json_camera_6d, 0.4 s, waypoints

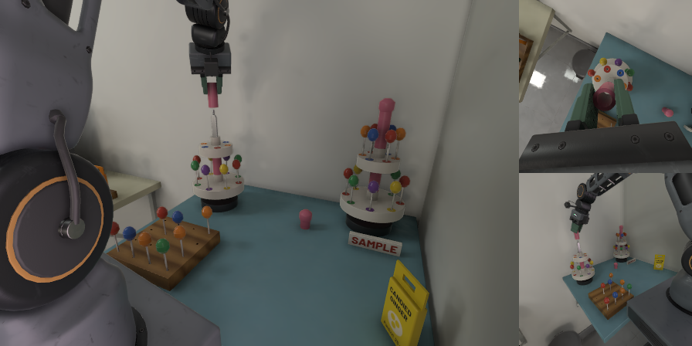R -125 -228 700, -9 63 77, 98 -8 17, 25. Base. Camera 385, -1 -93 -36
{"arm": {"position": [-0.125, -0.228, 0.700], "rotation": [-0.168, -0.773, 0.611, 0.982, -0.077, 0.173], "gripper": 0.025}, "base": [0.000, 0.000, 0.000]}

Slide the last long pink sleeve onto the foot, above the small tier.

{"arm": {"position": [-0.125, -0.205, 0.709], "rotation": [-0.168, -0.774, 0.611, 0.982, -0.077, 0.172], "gripper": 0.017}, "base": [0.000, 0.000, 0.000]}
